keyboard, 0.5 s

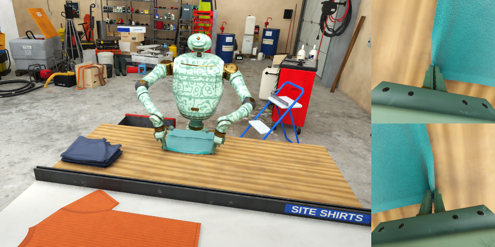R -105 852 1550, 25 97 -3, -15 1 -99, 7. L 201 851 1512, -26 97 4, 14 0 99, 3. Base. Camera 1697, 1 40 92, 100 -3 0

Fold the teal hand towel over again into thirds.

R> a3 r3 s8 x5 L> a4 r4 s20 x1
